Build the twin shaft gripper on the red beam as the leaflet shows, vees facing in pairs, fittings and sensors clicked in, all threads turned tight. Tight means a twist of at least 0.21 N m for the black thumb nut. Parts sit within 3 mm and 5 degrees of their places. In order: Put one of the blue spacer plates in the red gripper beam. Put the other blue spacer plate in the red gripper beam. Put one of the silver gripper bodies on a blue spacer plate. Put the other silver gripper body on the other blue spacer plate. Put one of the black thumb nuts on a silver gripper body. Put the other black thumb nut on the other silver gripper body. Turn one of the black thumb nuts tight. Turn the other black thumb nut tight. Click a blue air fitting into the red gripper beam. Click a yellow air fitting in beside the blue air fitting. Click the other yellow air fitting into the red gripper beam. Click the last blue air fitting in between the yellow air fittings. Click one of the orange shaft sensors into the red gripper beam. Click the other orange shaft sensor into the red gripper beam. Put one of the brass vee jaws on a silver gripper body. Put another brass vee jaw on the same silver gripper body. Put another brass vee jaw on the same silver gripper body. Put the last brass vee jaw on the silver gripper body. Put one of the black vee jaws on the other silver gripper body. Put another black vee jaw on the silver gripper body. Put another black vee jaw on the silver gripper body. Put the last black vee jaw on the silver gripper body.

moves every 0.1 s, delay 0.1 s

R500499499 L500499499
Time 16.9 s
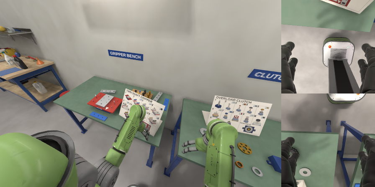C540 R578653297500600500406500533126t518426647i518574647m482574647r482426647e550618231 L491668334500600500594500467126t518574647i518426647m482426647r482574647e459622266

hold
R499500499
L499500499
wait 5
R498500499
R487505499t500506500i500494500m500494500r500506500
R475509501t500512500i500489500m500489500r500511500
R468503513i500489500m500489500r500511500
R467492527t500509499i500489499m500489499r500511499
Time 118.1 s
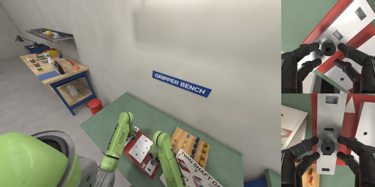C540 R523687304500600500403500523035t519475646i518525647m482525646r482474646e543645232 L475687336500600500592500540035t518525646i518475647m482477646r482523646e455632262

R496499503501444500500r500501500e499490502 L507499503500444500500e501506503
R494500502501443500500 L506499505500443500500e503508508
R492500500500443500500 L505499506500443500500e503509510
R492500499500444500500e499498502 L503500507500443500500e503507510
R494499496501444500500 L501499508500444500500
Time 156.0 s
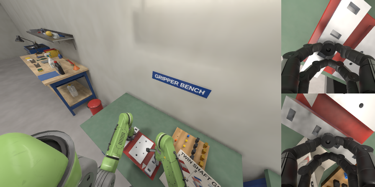C540 R527689301500600500505500600021t517482646i518519646m482506644r482497644e544649229 L472689336500600500599500487020t519518645i518483645m482496643r482505643e454633261

Rt500499500i500500501m500506501r500494501 L500498496500501500500t500501500i500500501m500493501r500506501
R500498498t500499500i500501500m500508502r500492502 L500498496t500501500i500499500m500492502r500507502
Rt500499499i500501499m500508501r500492501 Lt500501499i500499499m500492501r500508501
R501498499t500498500i500501499m500505501 L500499497t500501499i500499499m500495501r500505501
R501497499t500495500i500504499m500506500r500494500 Lt500504500i500496500m500494501r500506501
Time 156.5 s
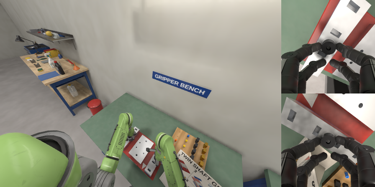C540 R527688301500600500507500600027t517478646i518522647m482514645r482488645e544649230 L472688335500600500599500486027t519522645i518479646m482487645r482513644e455633261

R501489499t501491500i500508499m500513501r500487501 Lt499509501i500492501m500488502r500513502
R502479500t501493501i500507500r500485502 Li500492500m500486501r500514501
R508470509500494500500t501497500i500503500m500509501 L500498499t500504501i500496501m500489501r500511501
R515467518500485500500t501502501i500498501m500504501 L500497499t500499500i500501500
R519475522500474500500t501503500r500498500 L500489499t500496500
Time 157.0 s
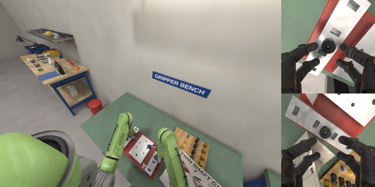C540 R531675307500600499491500600039t518473647i518527647m482527646r482473647e544642235 L472687335500600500599500486039t518529646i518473646m482473646r482527646e455633261

R520486523500467500500 L500478500i500502500r500500501
R519494522501464499500i500499500 L495466502500498500500m500500501
R517498520501463500500m500499500 L488458505500494500500m500501500r500499500
R517500519501462500500r500501500 L481458508499489500500m500501500
R517501520501462500500m500498500 L475463510499485500500r500499500
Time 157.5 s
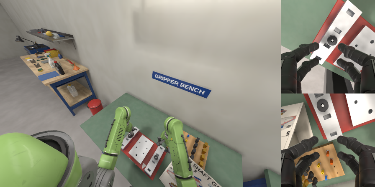C540 R541674318500600499430500571036t519474646i518525647m482527647r482473646e545635245 L466668338500600500600500497035t518526646i518475646m482474647r482526646e454626264

R517502519501463499500m500499500 L470469512499483500500m500501500
R518502519501463499500 L467473514500482501500
R519502518501463500500 L464477513500482501500
R520502517501463500500 L461481509500483501500
R521503516501463500500 L458486503500483500500
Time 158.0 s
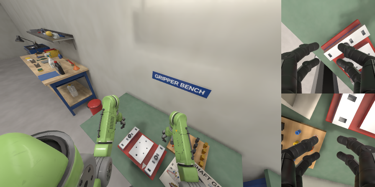C540 R551675328500600500401500515036t519474646i518525647m482526646r482474646e548632253 L449656345500600500596500527035t518526646i518475646m482474647r482526647e452617271

R521503514500463500500 L458493496500483500500
R522502513501463499500 L458500489500483501500
R523502513501463499500 L460506484500483501500
R523503512501462500500 L462511480500483501500
R524503511501462500500 L464514478500484501500
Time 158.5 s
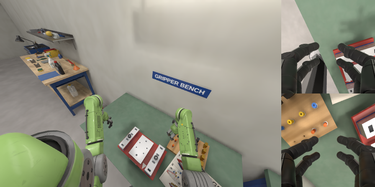C540 R563677336500600500415500448036t519474646i518525647m482526646r482474646e552627261 L426657339501600500583499556035t518526646i518475646m482474647r482526647e448619269

R526503510501463500500 L469514480499489501500
R526502509501463500500 L476513484499495501500
R525502508501463500500 L487508491500498501500
R526503507501463499500 L496503496
R526503506501463499500
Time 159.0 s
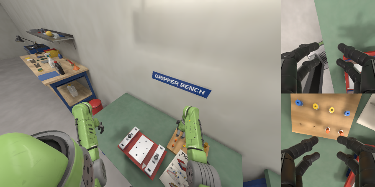C540 R578680342500600500476500403036t519474646i518525647m482526646r482474646e558623267 L416663333500600500576500565035t518526646i518475646m482474647r482526647e448622266

R526503505500462500500
R527504504500462500500
R526505504501463500500
R525506505501463500500
R526509505501463499500
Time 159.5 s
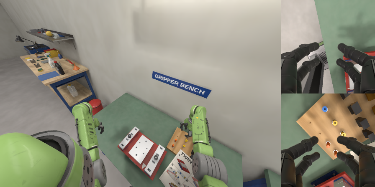C540 R591682345499600499539500408036t519474646i518525647m482526646r482474646e565618272 L416663333500600500576500565035t518526646i518475646m482474647r482526647e447622266

R527517505501466499500
R529526505501470500500e518483516 Le500501501
R521531504501480500500e515488515
R511531502
R504522499
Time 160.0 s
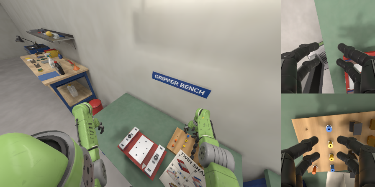C540 R602697347499600499575500433036t519474646i518525647m482526646r482474646e572613280 L416663333500600500576500565035t518526646i518475646m482474647r482526647e447622266

R501506499501500499500
hold
hold
hold
hold
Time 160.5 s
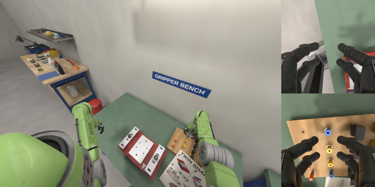C540 R603698347500600500575500434036t519474646i518525647m482526646r482474646e572613280 L416663333500600500576500565035t518526646i518475646m482474647r482526647e447622266

hold
R500500500 L500500499
R499500499
hold
hold
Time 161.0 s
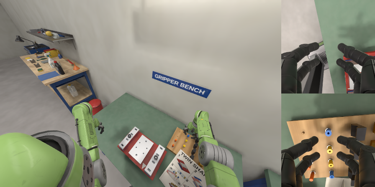C540 R602698347500600500575500434036t519474646i518525647m482526646r482474646e572613280 L416663333500600500576500565035t518526646i518475646m482474647r482526647e447623266

R500499499
R500505499t500505500i500495500m500495500r500505500 L500500499
R500516498
R500525498i500495500
R501526499501500500500t500505500i500494500m500495500r500505500
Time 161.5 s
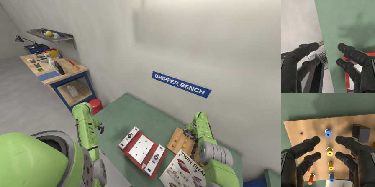C540 R602706347500600499575500433026t519479646i518521647m482521646r482479646e573614282 L416663333500600500576500565035t518526646i518475646m482474647r482526647e447623266

R501521499i500495500m500495500r500505500
R500515498t500504500i500494500e502502505
R500508498t500504500i500494500m500495500r500505500
R499503498501501500500t500504500i500494500m500495500r500505500
Rt500504500i500494500m500495500r500505500
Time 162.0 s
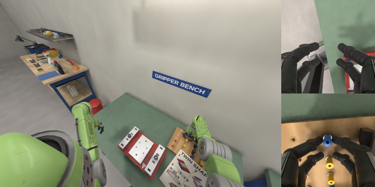C540 R603712347500600500574501433013t519485647i518513647m482514647r482486647e574614284 L415662333500600500576500565035t518526646i518475646m482474647r482526647e447622266

R499499498500500500500t499500500i500499499m500495500r500505500
Rt500499500m500495500r500505500
Rm500495500r500505500
Ri500499500m500495500r500505500
Ri500499500m500495500r500505500
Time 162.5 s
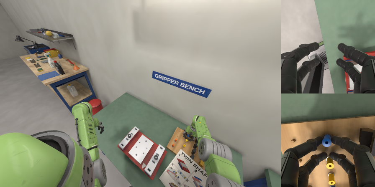C540 R603712347500600500574500433014t519484647i518514647m482508647r482492647e574614284 L416662333500600500576500565035t518526646i518475646m482474647r482526647e447622266

R500498498t500503499i500497499m500497499r500503499
R500497498t500508497i500489496m500491495r500509495
R500496498t500513495i500482492m500484491r500516491
R500493499t500514494i500481491m500482490r500518490
R498487498i500481491e496505493
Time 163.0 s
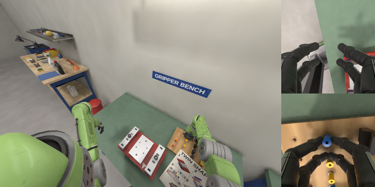C540 R603710347500600500574501433010t519486646i518512646m482505645r482495645e574614283 L415662333500600500576500565035t518526646i518475646m482474647r482526647e447622266

R494477497e492510487
R485471494500498500500
R471468491500494500500
R459470487500489500500
R452475486499484500500
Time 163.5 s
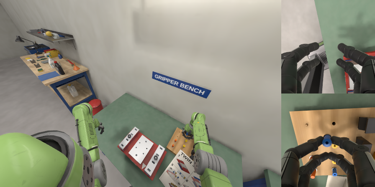C540 R589696344500600502582501442010t519486646i518511646m482505645r482495645e565623272 L415664333500600500576500565035t518526646i518475646m482474647r482526647e447623266

R449480486499480500500
R449483486499478500500
R449485486499477501500
R448487486499477501500
R447488485499477501500
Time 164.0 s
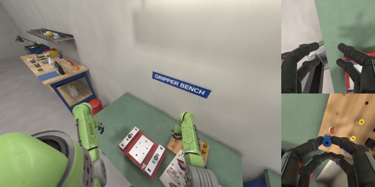C540 R564688337500600501597500476010t519486646i518511646m482505645r482495645e552626260 L416664333500600500576500565035t518526646i518475646m482474647r482526647e448623266

R447488485499477501500
R448489485499478501500
R448490485499478500500
R447491485499477500500
R447492485499477501500
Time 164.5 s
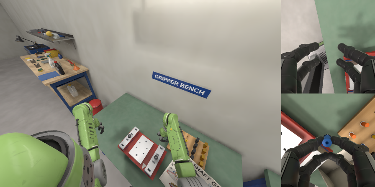C540 R536682330501600501598499517010t519486646i518511646m482505645r482495645e543625253 L416664333500600500576500565035t518526646i518475646m482474647r482526647e448623266

R447493485499477501500
R447493485500478501500
R447496484500478501500
R447498484500479501500
R449504485500483501500
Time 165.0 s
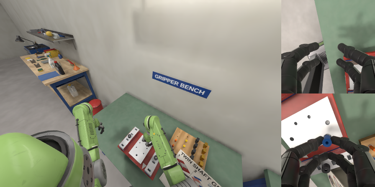C540 R507680322500600500583500556010t519486646i518511646m482505645r482495645e535624251 L416664333500600500576500565035t518526646i518475646m482474647r482526647e448623266

R453512487499488501500e484497503 Le500501500
R463519490499493501500
R479523494
R493521496501500501500
R500511498
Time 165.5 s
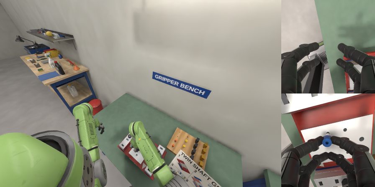C540 R490690318500600499576500565010t519486646i518511646m482505645r482495645e529625251 L416665333500600500576500565035t518526646i518475646m482474647r482526647e448624266

hold
hold
hold
R501500499
R502501500
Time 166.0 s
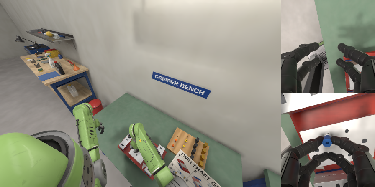C540 R490691318500600500576500565010t519486646i518511646m482505645r482495645e529626251 L416664333500600500576500565035t518526646i518475646m482474647r482526647e448624266

R503502500500500501500
R502503499
R501504499
R501504499
R501504499
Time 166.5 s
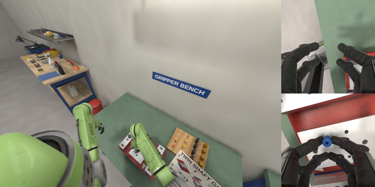C540 R491693318499600500576501565010t519486646i518511646m482505645r482495645e530627251 L416664333500600500576500565035t518526646i518475646m482474647r482526647e448624266

R500504499
R500504499
R501504499
R501503499
hold
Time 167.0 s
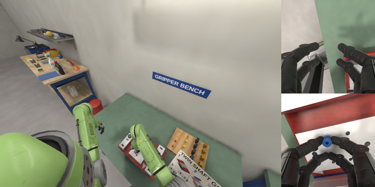C540 R491695319499600500576501565009t519486646i518511646m482505645r482495645e530627252 L416664333500600500576500565035t518526646i518475646m482474647r482526647e448624266

hold
hold
R501503499
R501506498t500520490i500471483m500473483r500527483
R501509498t500528485i500461474m500463473r500537473
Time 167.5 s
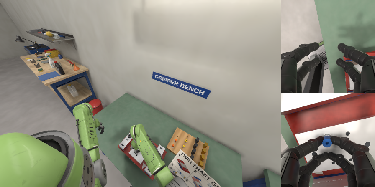C540 R491695319498600501576501565009t519487645i518511645m482505645r482495645e530628252 L416664333500600500576500565035t518526646i518475646m482474647r482526647e448624267

R501513498t500528484i500461473m500463472r500537472
R502514498t500528484
R502515498i500461474
R502515498t500528484
R502514498
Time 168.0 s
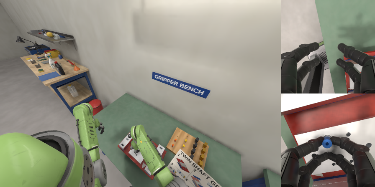C540 R490696320497600502576501565008t518487645i518511644m482505645r482495645e530628253 L416664334500600500576500565035t518526646i518475646m482474647r482526647e447624268

R502509498
R502504498
R501500499
R501497499
R501495499
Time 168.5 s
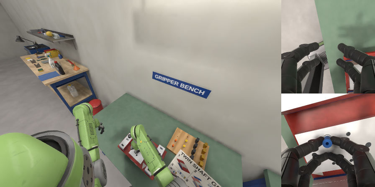C540 R491695318498600500576501565008t518487645i518511645m482505645r482495645e530628251 L416664333500600500576500565035t518526646i518475646m482474647r482526647e448624266

R501494499
hold
hold
hold
R501496499t500515493i500478489m500479488r500521488
R501497499501501500500t500501500i500499500m500499500r500501500
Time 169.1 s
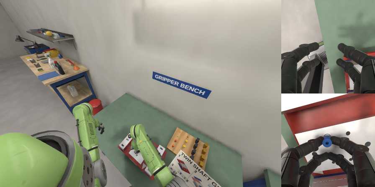C540 R491695318499600499576501565009t519486646i518511646m482505645r482495645e530627251 L416664333500600500576500565035t518526646i518475646m482474647r482526647e448624266

Rt500499500i500501500m500501500r500499500
Rt500499500i500501500m500501500r500499500
Rt500499499i500502499m500501499r500499499
R501498499t500498499i500502499m500502499r500498499
R501489499t500491500i500509500m500513500r500487500
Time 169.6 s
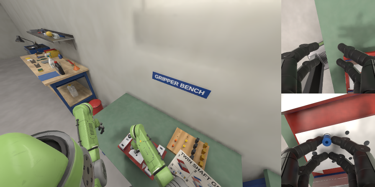C540 R491694319499600500576500565015t519483646i518514646m482508645r482492645e530627252 L416664333500600500576500565035t518526646i518475646m482474647r482526647e448624266

R503478499t500486500i500511501m500517501r500483501
R516471501500502500500t500489501i500510501
R531470503499504500500t500496500m500509501r500491501
R542477505499509500500t500503500
R548486506499513499500t500504500m500502500
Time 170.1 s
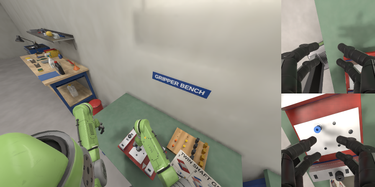C540 R502681321498600500581501559037t519472646i518525647m482524646r482476646e535623250 L416664333500600500576500565035t518526646i518475646m482474647r482526647e448624266

R550493507500516499500i500501500r500499500
R550497507500518499500m500501500r500499500
R550499507499518499500
R549500507499518499500
R549501507500518499500
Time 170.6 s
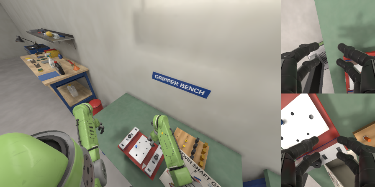C540 R532679325499600500596501527035t519475646i518526647m482525646r482475646e542623249 L416664333500600500576500565035t518526646i518475646m482474647r482526647e448624266

R549503507500518499500
R549503507500518499500
R549504506500518499500
R548504507501518499500
R548506507500518499500
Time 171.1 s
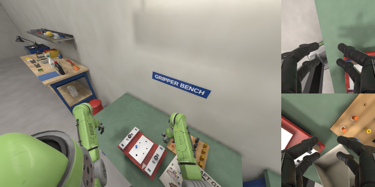C540 R558681330499600500600501493035t519475646i518526647m482525646r482475646e549624253 L416664333500600500576500565035t518526646i518475646m482474647r482526647e447624266

R548506507500517499500
R548508507501517499500
R548510507501518499500
R547512507500517500500
R546517507501514499500
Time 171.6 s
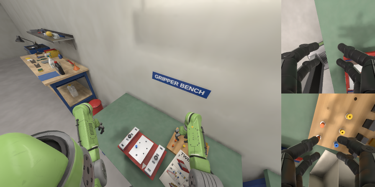C540 R581686334499600499593501464035t519475646i518526647m482525646r482475646e559624260 L416664333500600500576500565035t518526646i518475646m482474647r482526647e447624266

R543523506501510499500
R530528503501506499500
R516529502
R505519500
hold
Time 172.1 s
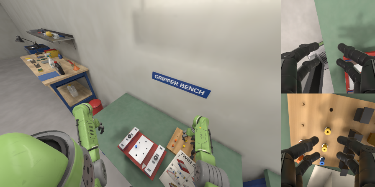C540 R595700336500600500589500454035t519475646i518526647m482525646r482475646e565625265 L415664333500600500576500565035t518526646i518475646m482474647r482526647e447624266

hold
R499499499
R500502499t500502500i500497500m500498500r500502500
R500512499t500504500i500495500m500496500r500505500
R499523500t500504500
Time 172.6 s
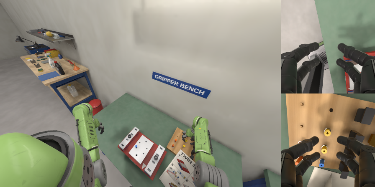C540 R595703336500600500589500455030t519477646i518523647m482523646r482477646e565626266 L416664333500600500576500565035t518526646i518475646m482474647r482526647e447624266

R498527500t500504500i500495500m500496500r500505500
R498524499t500504500i500495500m500496500r500505500
R499517498t500504500i500495500m500496500r500505500
R500511498t500504500i500495500m500496500r500505500
Rt500504500i500495500m500496500r500505500
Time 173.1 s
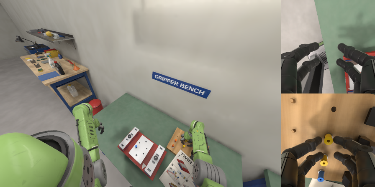C540 R595714336500600500589500455017t519483646i518516647m482518646r482484646e566628267 L416664333500600500576500565035t518526646i518475646m482474647r482526647e447624266

R500501499t500504500i500495500m500496500r500505500
R500499500500500500500t500504500i500495500m500496500r500505500
Rt500502500i500499500m500496500r500505500
Rt500499500m500496500r500505500
Ri500500499m500496500r500505500
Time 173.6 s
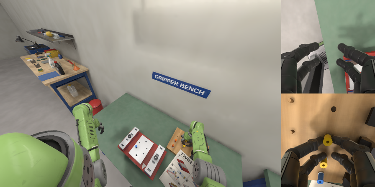C540 R595713336500600500589500455014t519485647i518514647m482512646r482491647e566628268 L416664333500600500576500565035t518526646i518475646m482474647r482526647e447624266

Rm500496500r500505500
Rm500495500r500504500
Rm500495500r500503500
R500497499m500495500
R500494499t500502499i500496499m500497498r500504498
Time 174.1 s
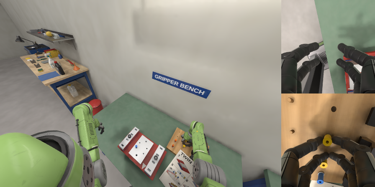C540 R595713336500600500589500455014t519484647i518514647m482508647r482494647e566628268 L416664333500600500576500565035t518526646i518475646m482474647r482526647e447624266

R499490499t500508497i500488496m500490495r500512494
R497482499t500513495i500481492m500483491r500519490
R491473498500501500500t500514494i500481491m500481490r500520489
R477468498500507500500
R464468498500516500500
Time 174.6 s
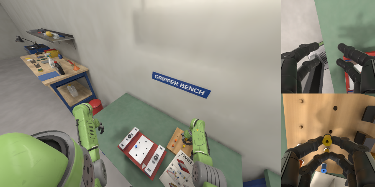C540 R590702336500600501587500451010t519486646i518512646m482507646r482496646e562628264 L415664333500600500576500565035t518526646i518475646m482474647r482526647e447624266

R455471498499526500500
R450476498499534501500
R448481499499538501500
R448483499499539501500
R448485498500538501500
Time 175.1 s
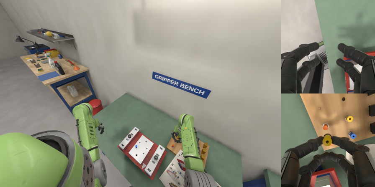C540 R564690336500600500543500410010t519487646i518512646m482507646r482496646e552629259 L416664333500600500576500565035t518526646i518475646m482474647r482526647e448624266

R447487497500538500500
R446487498499539501500
R446488498499539501500
R447489498500538501500
R447490499500538501500
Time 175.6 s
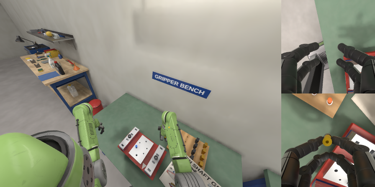C540 R534683335501600500473501404010t519487646i518512646m482507646r482496646e542630259 L416664333500600500576500565035t518526646i518475646m482474647r482526647e448624266

R447492498500538501500
R447493498500538501500
R446495498500537501500
R447499497500535501500
R450508497500526501500
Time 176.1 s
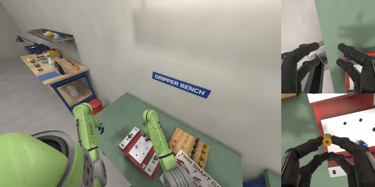C540 R502681334501600500415501448010t519487646i518512646m482507646r482496646e531630263 L416664333500600500576500565035t518526646i518475646m482474647r482526647e448624266

R457516498500516501500
R473522499500508501500
R490523499
R499516498
hold
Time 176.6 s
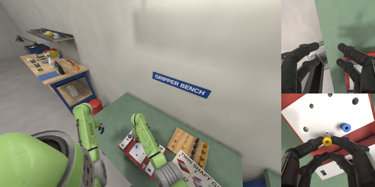C540 R492691334500600499410500457010t519487646i518512646m482507646r482496646e526631265 L416664333500600500576500565035t518526646i518475646m482474647r482526647e448624266

hold
hold
R500499499
hold
R500500500499500499500
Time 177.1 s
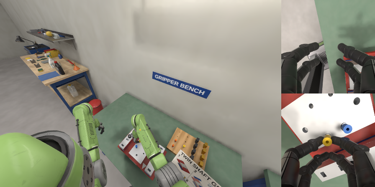C540 R492691334500600500410500457010t519487646i518512646m482507646r482496646e526632265 L416664333500600500576500565035t518526646i518475646m482474647r482526647e448624266

R500501500496500496500
R500502500495500496500
R500503500
R501504499500500499500
R501503498
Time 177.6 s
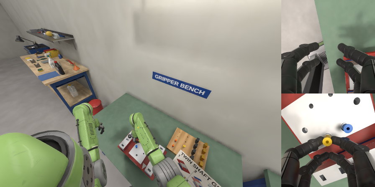C540 R492692334505600494410502457010t519487646i518512646m482507646r482496646e524629268 L416664333500600500576500565035t518526646i518475646m482474647r482526647e448624266

R501503498
R501504499
R501504499
R501504499
R500503499
